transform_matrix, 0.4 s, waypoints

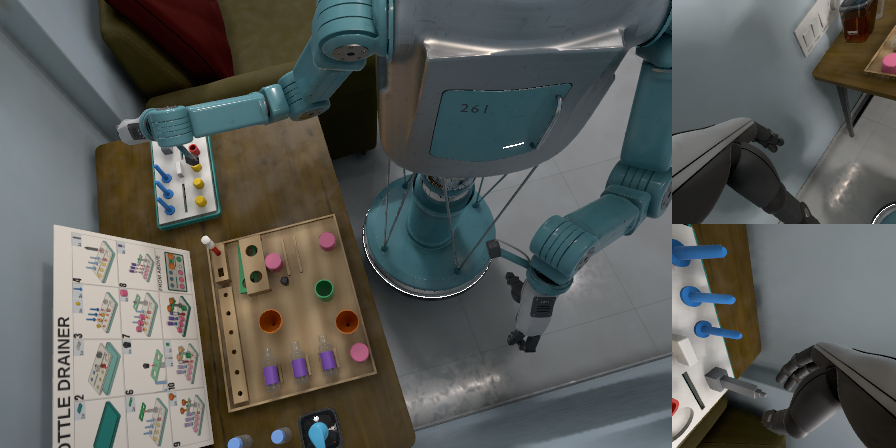R -19 -716 902, -74 -16 -65, 22 -98 -1, 40, tips 15 20 124, 24 74 125, 6 75 125. L 420 37 881, -28 0 -96, -96 0 28, 96, tips 15 12 123, 21 -106 124, 4 -106 125. Base. Camera 592 -231 1717, -39 -6 -92, 1 100 -7
right matrix: 0.632 0.219 -0.743 -0.019 0.148 -0.976 -0.162 -0.716 -0.760 -0.007 -0.649 0.902; gripper: 0.040; thumb: 0.015 0.020 0.124; index: 0.024 0.074 0.125; middle: 0.006 0.075 0.125
left matrix: -0.001 -0.959 -0.283 0.420 -1.000 0.001 0.000 0.037 0.001 0.283 -0.959 0.881; gripper: 0.096; thumb: 0.015 0.012 0.123; index: 0.021 -0.106 0.124; middle: 0.004 -0.106 0.125
base: 0.000 0.000 0.000

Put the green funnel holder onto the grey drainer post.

right matrix: 0.639 0.491 -0.592 0.056 0.440 -0.865 -0.241 -0.671 -0.631 -0.107 -0.769 0.931; gripper: 0.090; thumb: 0.015 -0.006 0.124; index: 0.024 0.100 0.125; middle: 0.006 0.101 0.125
left matrix: -0.001 -0.959 -0.283 0.421 -1.000 0.001 0.000 0.037 0.001 0.283 -0.959 0.881
